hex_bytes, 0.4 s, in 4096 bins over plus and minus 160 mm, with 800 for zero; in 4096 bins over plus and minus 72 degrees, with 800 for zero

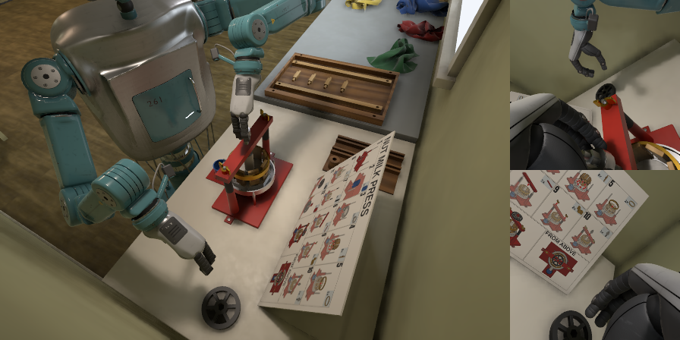R -156 550 214, 0 100 0, 80 0 -61, 33, tips 15 23 125, 21 71 125, 4 71 125. L -57 464 505, 0 100 2, 10 -2 99, 20, tips 15 -30 124, 21 -64 125, 4 -66 125. Base. Camera 1482, -5 78 63, 100 6 0

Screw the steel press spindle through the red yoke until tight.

800800800800800800A768008008008008008008008008007EE80D80C81C7F9ADDF13800800800800800800800800800800800800
